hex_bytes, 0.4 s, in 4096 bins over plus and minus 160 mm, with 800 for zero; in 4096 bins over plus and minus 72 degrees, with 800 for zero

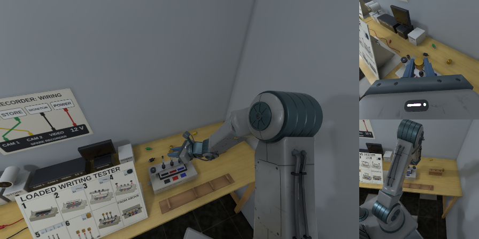R -41 603 474, -76 55 34, 41 0 91, 24. Base. Camera 1570, 0 63 78, 100 0 0

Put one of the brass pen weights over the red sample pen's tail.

79E80B837800800800DE5800800800
